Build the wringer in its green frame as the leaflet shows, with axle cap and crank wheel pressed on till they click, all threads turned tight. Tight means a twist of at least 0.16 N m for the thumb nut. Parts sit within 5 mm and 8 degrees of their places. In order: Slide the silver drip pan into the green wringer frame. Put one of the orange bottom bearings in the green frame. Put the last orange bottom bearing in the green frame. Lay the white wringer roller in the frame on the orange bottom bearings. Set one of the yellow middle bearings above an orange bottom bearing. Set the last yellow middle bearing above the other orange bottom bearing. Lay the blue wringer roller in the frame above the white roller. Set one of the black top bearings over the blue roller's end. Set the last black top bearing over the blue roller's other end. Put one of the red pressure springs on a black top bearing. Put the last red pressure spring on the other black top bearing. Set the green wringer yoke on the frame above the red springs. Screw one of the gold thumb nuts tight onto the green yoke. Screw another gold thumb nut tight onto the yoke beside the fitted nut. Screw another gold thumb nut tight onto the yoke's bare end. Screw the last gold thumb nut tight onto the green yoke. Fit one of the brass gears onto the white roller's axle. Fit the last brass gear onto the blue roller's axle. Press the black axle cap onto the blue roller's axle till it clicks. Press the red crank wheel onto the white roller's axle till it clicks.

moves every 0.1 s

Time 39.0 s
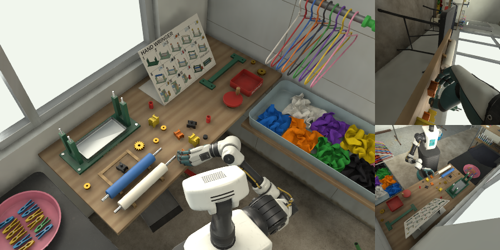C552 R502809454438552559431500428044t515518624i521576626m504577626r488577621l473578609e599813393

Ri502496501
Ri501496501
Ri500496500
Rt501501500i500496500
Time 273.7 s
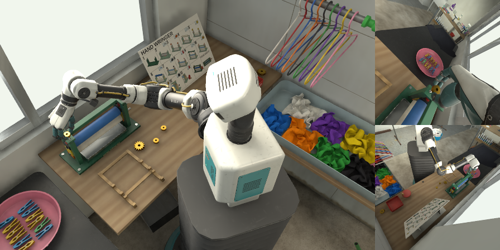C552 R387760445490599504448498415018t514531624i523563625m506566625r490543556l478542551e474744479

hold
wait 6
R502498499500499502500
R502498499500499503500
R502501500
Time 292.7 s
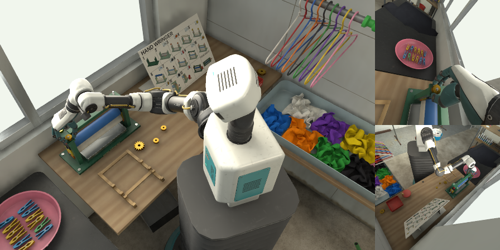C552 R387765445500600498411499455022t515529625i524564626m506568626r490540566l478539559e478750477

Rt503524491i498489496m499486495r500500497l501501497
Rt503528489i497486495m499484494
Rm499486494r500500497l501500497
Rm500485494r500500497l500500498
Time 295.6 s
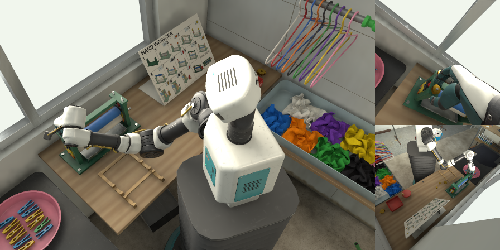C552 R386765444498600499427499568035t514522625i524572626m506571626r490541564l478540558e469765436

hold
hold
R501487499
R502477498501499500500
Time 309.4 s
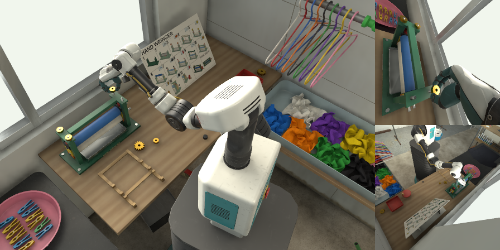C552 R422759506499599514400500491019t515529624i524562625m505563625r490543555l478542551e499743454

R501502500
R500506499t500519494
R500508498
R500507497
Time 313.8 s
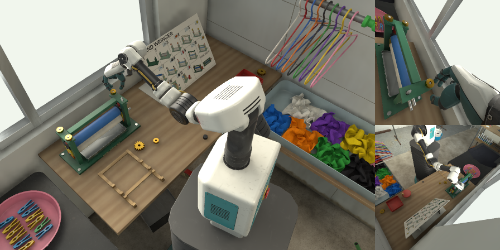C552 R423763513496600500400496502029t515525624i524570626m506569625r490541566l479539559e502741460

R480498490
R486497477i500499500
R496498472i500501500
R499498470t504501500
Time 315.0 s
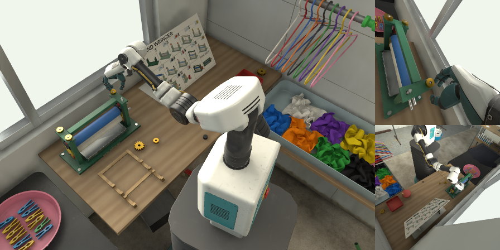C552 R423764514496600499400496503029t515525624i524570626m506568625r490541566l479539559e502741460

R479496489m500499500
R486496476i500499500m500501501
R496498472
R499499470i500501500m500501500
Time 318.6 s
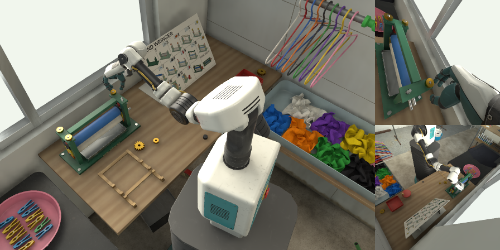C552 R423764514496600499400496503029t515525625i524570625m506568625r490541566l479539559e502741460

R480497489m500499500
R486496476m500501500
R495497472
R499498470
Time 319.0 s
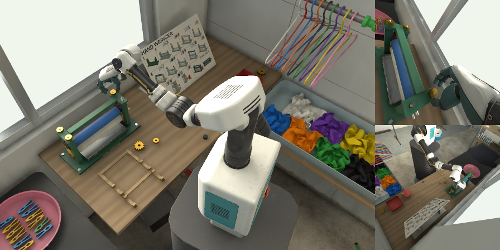C552 R419764506496600500400496503035t510519625i524569625m506569625r490541566l479539559e499741456

R505498474t507506499
R517499484t506508499
R522500502t501502499
R515499517t499500500
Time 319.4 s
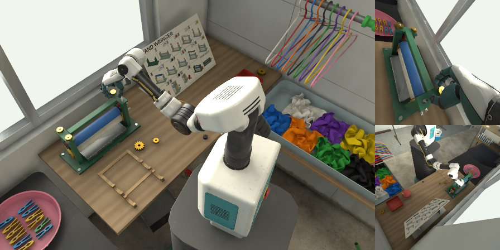C552 R424764502496600500400496502029t516526624i524569625m506571626r490541566l479539559e503749454

R506498528
R503499536t499499500m499495499
R500499530m499491498
R495498515i498493499m500497499
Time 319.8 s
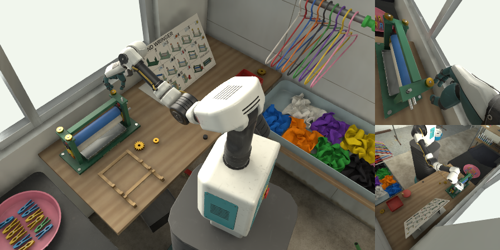C552 R424764514496600499400496503029t515525624i524570626m506568625r490541566l479539559e503741460

R491497501
Rm500501500
Ri500501500
Ri500501500
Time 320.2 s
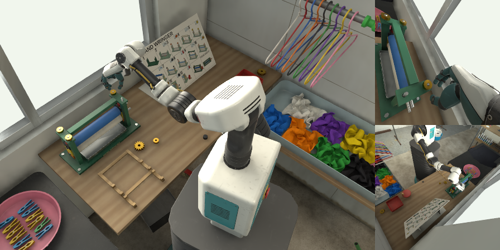C552 R422764514496600500400496503029t515525624i523569625m506569625r490541566l479539559e500738460

hold
hold
hold
hold
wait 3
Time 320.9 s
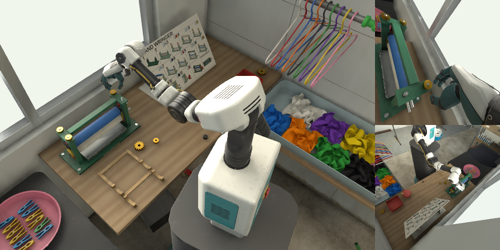C552 R422764514496600500400496503029t515525624i523569625m506569625r490541566l479539559e500739460

R494497495
R488497490
R490497482
R497498476
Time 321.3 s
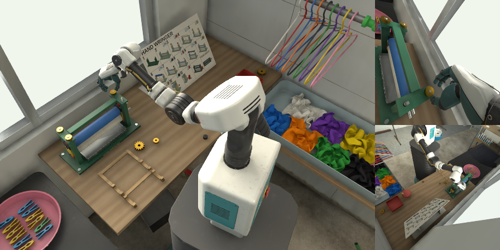C552 R419764510496600500400496503031t511523624i523569625m506569625r490541566l479539559e498738458

R500499472
R501499470t507503500
R510498478t508507500
R521499492
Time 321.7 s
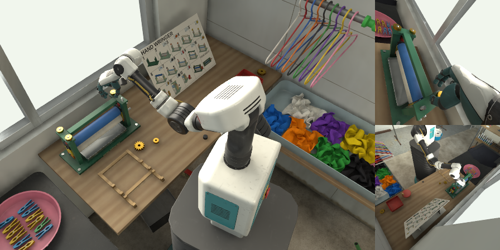C552 R421763501496600501400496503029t516525624i523569625m506569625r490541566l479539559e500747453

R520499510t500501500
R510499523
R504498533t498499500m500498500
R502499535m499492499
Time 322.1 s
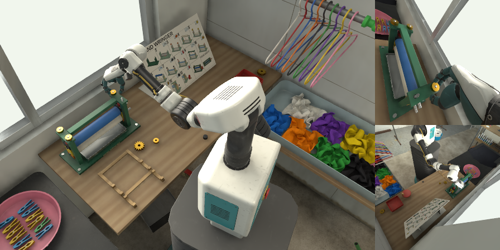C552 R424764509496600500400496502033t515525624i525575626m506571626r490541566l479539559e503745458

R492499521i499496500m500493499
R481498500i499493499m500499500
R481496481i500498500
R491496473
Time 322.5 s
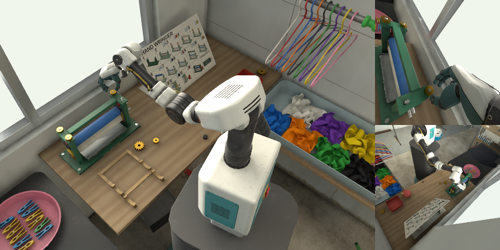C552 R419764510496600500400496503030t512524624i523568625m506568625r490541566l479539559e498738458

R498498471m500501500
R501499471t506503500
R511499479t507507500
R521500492
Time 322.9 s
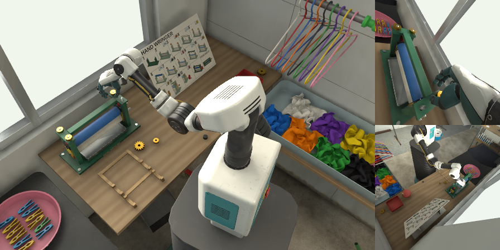C552 R421764501496600500400496503029t516525624i524568626m506569625r490541566l479539559e500747453

R520500510t500501500
R510499523
R504498533t499499500
R501499535m499492498
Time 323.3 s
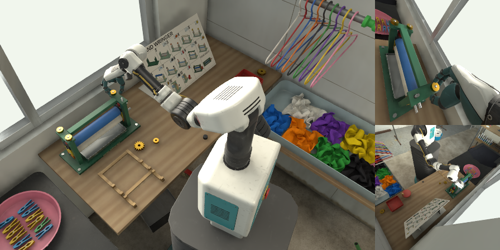C552 R424764510496600500400496502033t515525624i525575627m507571626r490541566l479539559e503745458

R492498520m499493498
R481497500i499493499m500498500
R481496481i500499499m500501500
R491497473
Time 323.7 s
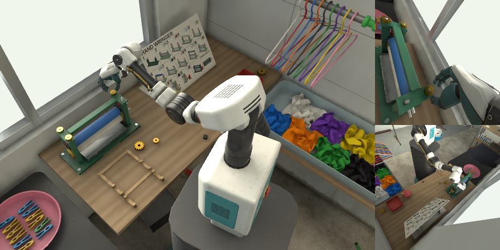C552 R419764510496600500400496503030t513524624i524568625m506568625r490541566l479539559e498738458

R498498471i500501500
R501499471t505503500
R511499479t506507499
R521500493
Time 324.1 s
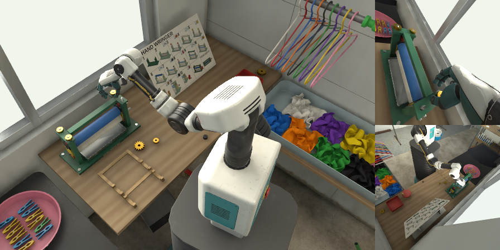C552 R422764501496600500400496503029t515525624i524569625m506569625r490541566l479539559e500747453

R519499510t500501500
R510499523
R504498533
R502500535m498494499
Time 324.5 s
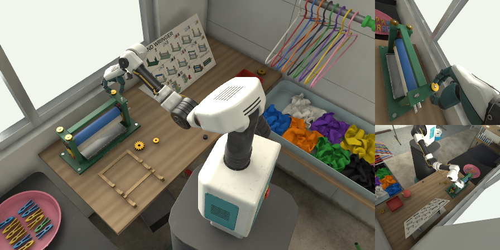C552 R424763510495600500400495502031t515525624i525570625m507571625r490541566l479539559e503745458

R491501520m499494499
R480502500i499498500m500499500
R481497482
R492496474
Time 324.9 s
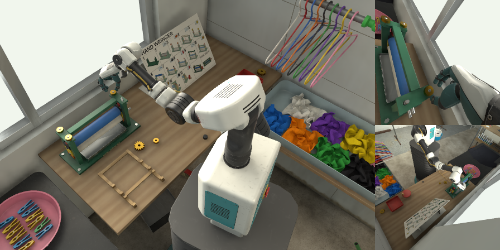C552 R419764510496600500400496503030t512524624i524569625m506569625r490541566l479539559e498738458

R505498482
R510499491
R509502497499499498500t507504500
R506503498498498496500
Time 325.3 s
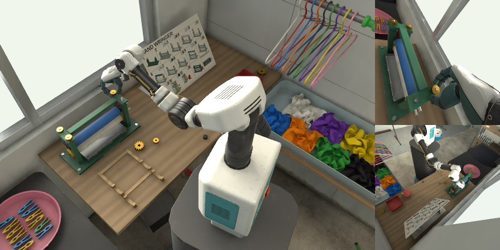C552 R422764507498600499400498502029t516525625i524569625m506569625r490541566l479539559e501743457

R503502498t501500500
Rt499500500
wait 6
Rm500499500
hold
hold
Rt500505500i500495500
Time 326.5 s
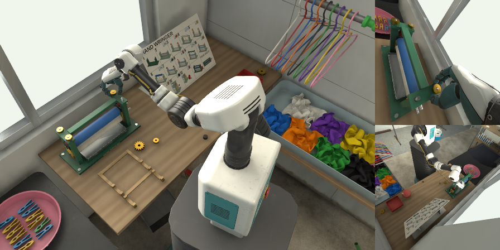C552 R422765507499600498400500501029t515525625i524569625m506569625r490541566l479539559e500743457

Rm500500499
Rt500505500i500495500m500500499
Rt499505500i500500499m499500500
Rt500505499i500496499m500498500
Rt501514495i499491497m500493498r500500498l500500498
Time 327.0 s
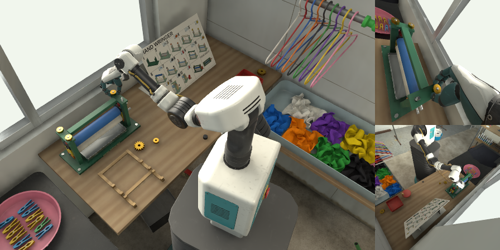C552 R422765507500600498400500501021t515532625i524565625m506569625r490541566l479539559e500743457

Rt502517493i498488497m500491497r500500497
Rt502520492i498487496m500490496l501500497
Rt502523491i498486496m500488496r500500497
R500497499t502525489i498485495m500488495r500500497l501501498
R500497499500507500500t502526489m499487495l500500498
R499497498500519500500r500500497l500500498
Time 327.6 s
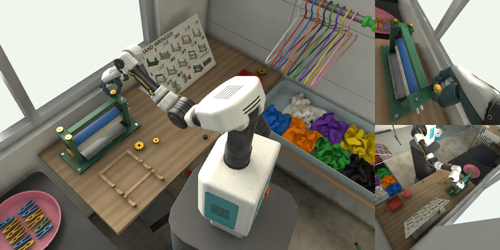C552 R422765506500600498400500504017t516533623i525563625m506567624r490540561l479540555e500743456

R499498498500533500500t502529487i496484494m499486494l500500498
R499498499500545500500t505533484i496483493m500484493r500501497l500501498
R499498500501552500500t508537481i496482493m500482492l500501498
R500498501501554499500i497483493m499481492
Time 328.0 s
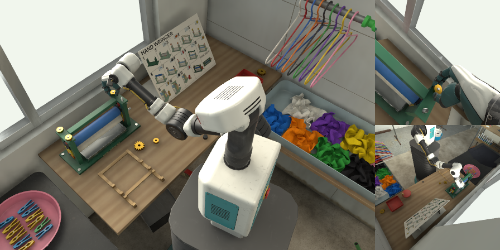C552 R421765505498600498418500557016t509533623i524560624m507568624r490541558l479541552e498750447

R501497501501550499500t513537481i497485494m498480492r500501499l500501499
R502497502501543499500t516536481m497479491l500501499
R502497502501530500500t519535482i497489495r499501499
R503497502501515500500t521534484i497490496r499501499
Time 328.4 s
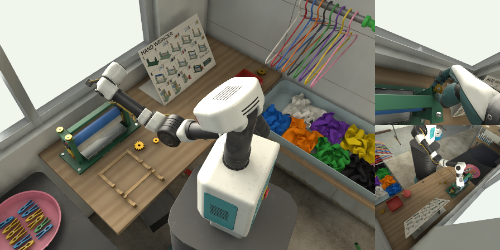C552 R420765505498600499462500592013t505535622i524556623m505569625r490542557l478542551e491747439

Rt521533483
R505497503t514532484i497492497
R505497503501502499500
hold
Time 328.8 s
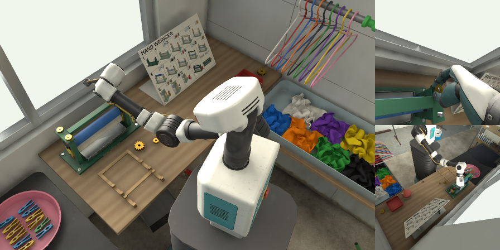C552 R420765505498600499465500594013t511535623i523556624m505570625r490543556l478542551e490747438

hold
Rt512524490i498494497m501484494
Rt504508497i499498499m500494498
Rt500499500i500501500m499501500
Rt500497500i500503500m499503500
Rt501496500i500504500m499505500
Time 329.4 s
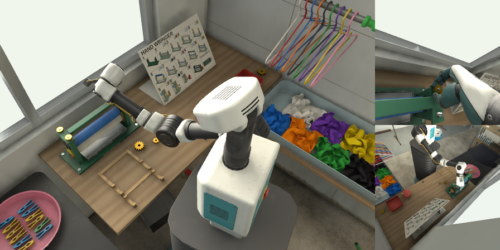C552 R420765506498600500465500594019t511532623i524560624m505571625r490543556l478542551e491747438

Rt503490500i500510500m501507500r500500503l501498502
Rt504489501i500512501m501502500r500499504l501497503
Rt503493501i499511500m501497500r500498507l500498505
Rt501498501i499504501m501495500r500499504l500499504
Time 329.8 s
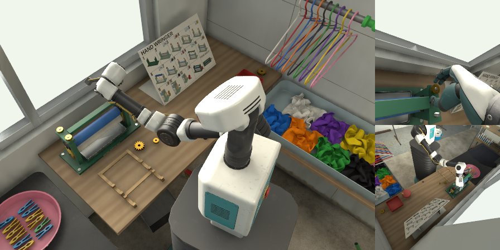C552 R422765507498600500467499594037t514522624i524573625m505575625r490541560l478539554e491747439

Ri499499500r500501503
Rt501500501r500500502l501500502
Rt502500501i500498500r500500502
Rl501500502
Rt503499500r500500501
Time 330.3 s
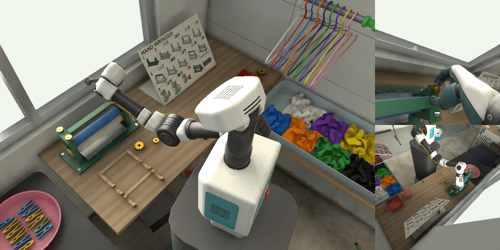C552 R422765507498600500466500594033t513523625i524571625m506572625r490541565l479539558e490746439

R500492498t504496500i500502500m500502500r500499501
R501479498500499500500l500500501
R508470493499493499500t504495500m500501500r500499501
R520471486497483496500t500499500
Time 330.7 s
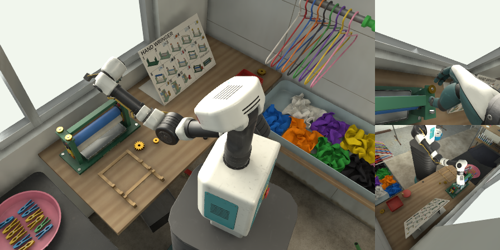C552 R423757505500600499460501592039t517519624i524573625m506573625r490540566l479539560e490745439

R530479480496475495500
R536488477496471495500t498501500
R538497474497470495500
R537505472498471496500
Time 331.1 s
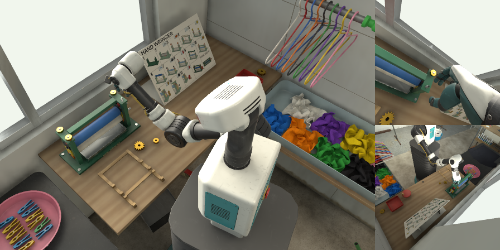C552 R438754496508600496428508569039t515520624i524573625m506573625r490540566l479539560e497752442

R535515472499471497500
R534525474500470497500
R531535475501470498500
R528541477501470499500
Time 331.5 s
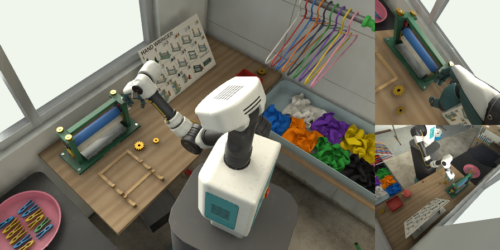C552 R451766486512599501406510534039t515520624i524573625m506573625r490540566l479539560e513765442

R526546479502470500500
R525549481503471502500
R526551481504472504500
R526552481505472506500
